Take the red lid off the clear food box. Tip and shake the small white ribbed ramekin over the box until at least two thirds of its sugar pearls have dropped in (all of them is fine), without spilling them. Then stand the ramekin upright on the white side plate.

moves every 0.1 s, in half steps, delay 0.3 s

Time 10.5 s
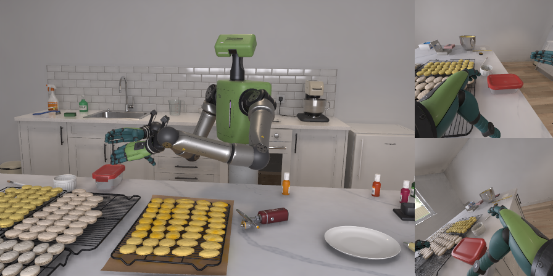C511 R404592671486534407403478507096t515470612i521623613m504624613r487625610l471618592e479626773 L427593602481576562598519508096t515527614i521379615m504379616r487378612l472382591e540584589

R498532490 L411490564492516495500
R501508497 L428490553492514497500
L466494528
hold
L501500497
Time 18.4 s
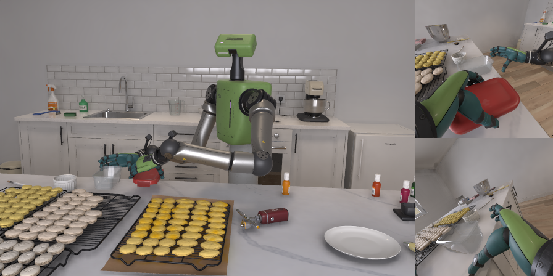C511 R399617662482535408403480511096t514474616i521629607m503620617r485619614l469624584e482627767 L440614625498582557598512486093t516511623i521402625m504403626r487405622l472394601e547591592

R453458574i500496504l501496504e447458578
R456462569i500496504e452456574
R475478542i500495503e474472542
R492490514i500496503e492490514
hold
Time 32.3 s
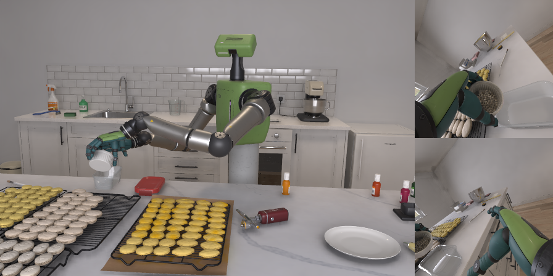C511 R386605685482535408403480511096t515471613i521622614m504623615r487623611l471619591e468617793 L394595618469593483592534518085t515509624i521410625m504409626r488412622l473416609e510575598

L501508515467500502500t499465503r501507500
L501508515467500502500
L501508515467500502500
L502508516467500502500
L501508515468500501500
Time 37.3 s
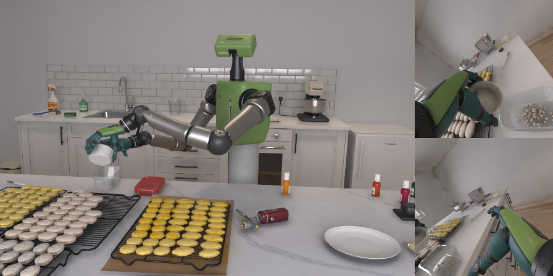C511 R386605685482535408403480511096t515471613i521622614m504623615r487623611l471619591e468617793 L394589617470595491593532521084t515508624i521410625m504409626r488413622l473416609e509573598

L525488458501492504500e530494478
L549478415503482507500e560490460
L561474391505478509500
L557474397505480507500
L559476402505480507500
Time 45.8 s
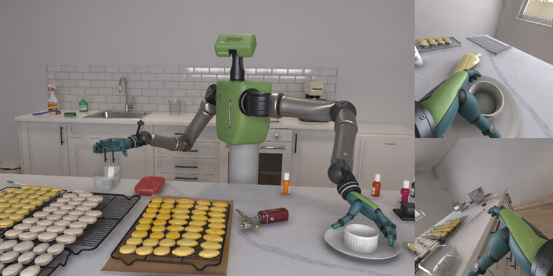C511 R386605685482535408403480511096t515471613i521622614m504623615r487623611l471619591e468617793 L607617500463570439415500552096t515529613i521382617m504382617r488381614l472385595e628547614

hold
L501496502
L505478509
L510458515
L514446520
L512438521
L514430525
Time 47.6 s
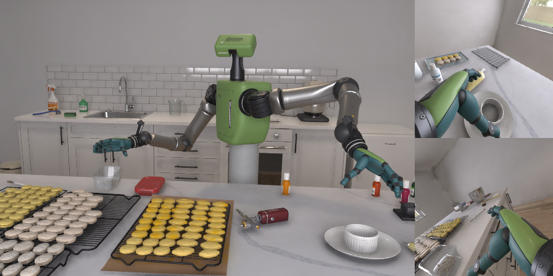C511 R386605685482535408403480511096t515471613i521622614m504623615r487623611l471619591e468617793 L614586510463570439415500552096t515524616i521382617m504381617r488380614l472385595e635525630

hold
hold
hold
hold
hold
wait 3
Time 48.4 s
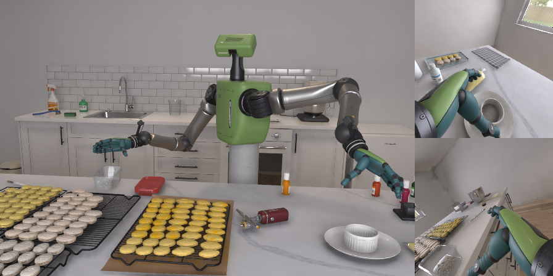C511 R386605685482535408403480511096t515471613i521622614m504623615r487623611l471619591e468617793 L614586510463570439415500552096t515524616i521382617m504381617r488380614l472385595e635525630

hold
hold
hold
hold
hold
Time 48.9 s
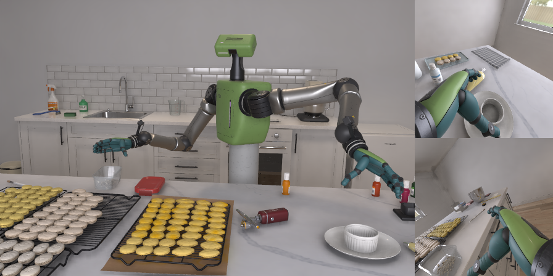C511 R386605685482535408403480511096t515471613i521622614m504623615r487623611l471619591e468617793 L614586510463570439415500552096t515524616i521382617m504381617r488380614l472385595e635525630

hold
hold
hold
hold
hold
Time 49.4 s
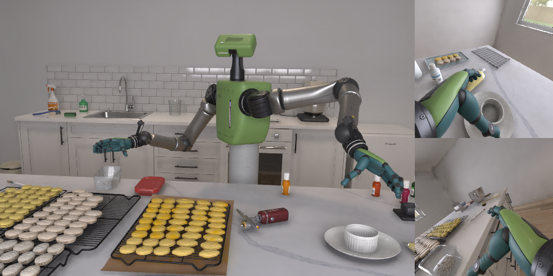C511 R386605685482535408403480511096t515471613i521622614m504623615r487623611l471619591e468617793 L614586510463570439415500552096t515524616i521382617m504381617r488380614l472385595e635525630

done
